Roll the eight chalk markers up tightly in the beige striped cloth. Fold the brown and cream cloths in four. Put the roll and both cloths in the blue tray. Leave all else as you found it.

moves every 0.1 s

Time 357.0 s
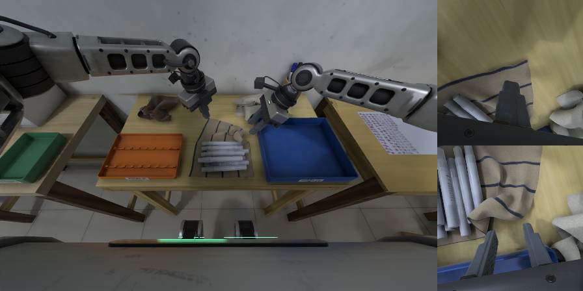C556 R528599336453588500501500600036e606541287 L488597349517598506568484572000e420527306 E500556

L505509509499482502500
L505509508499483502500
L504509507499483503500
L503509507499484503500
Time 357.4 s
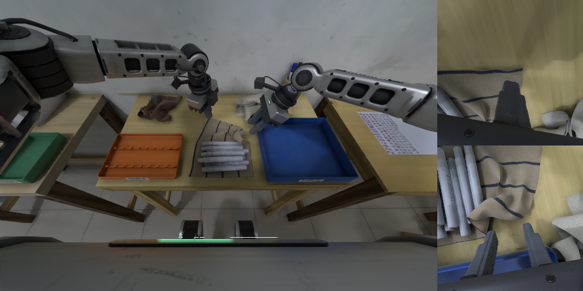C556 R528599336453588500501500600036e606541287 L491601352512599508547487587000e426528307 E500556

L504511507499490501500
L503512507
L502512505
L502510504
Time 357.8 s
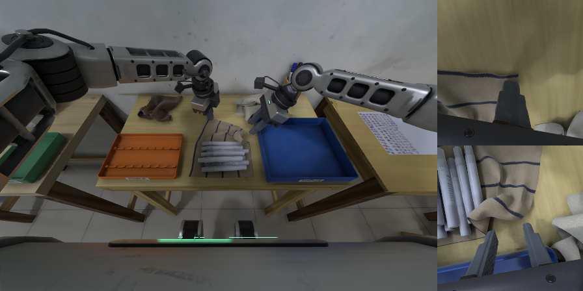C556 R528599336453588500501500600036e606541287 L492606354511599508542488590000e430531308 E500556

L502509502
L501507501
L500505500
L499503500
